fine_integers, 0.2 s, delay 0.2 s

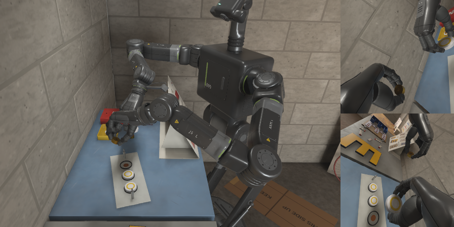R 432 -54 212, 15 2 -99, 71 69 12, 41, tips 15 17 125, 25 73 125, 6 73 125, -10 42 56, -22 41 51. L 541 98 282, 43 -10 -90, -43 85 -30, 18, tips 15 -29 124, 24 -62 125, 7 -63 124, -10 -43 56, -22 -42 51. Base. Camera 707 760 750, -42 -77 -49, -88 47 3
43248,-5404,21186,11833,27641,1121,4094,1548,1745,12465,2455,7336,12547,634,7343,12522,-1001,4234,5617,-2178,4143,5122,54088,9775,28215,-6991,26294,-3025,1814,1480,-2928,12412,2397,-6183,12517,671,-6301,12440,-1000,-4295,5606,-2208,-4173,5066,0,0,0

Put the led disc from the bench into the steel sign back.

46234,-7189,11558,17341,25897,189,2587,1709,3957,11944,2300,6197,12330,602,6313,12193,-1048,4186,5662,-2114,4057,5190,54052,9781,28247,-6995,26291,-3044,289,1603,-4817,11814,2224,-5318,12220,596,-5360,12044,-1016,-4277,5596,-2151,-4189,5129,-10,17,1
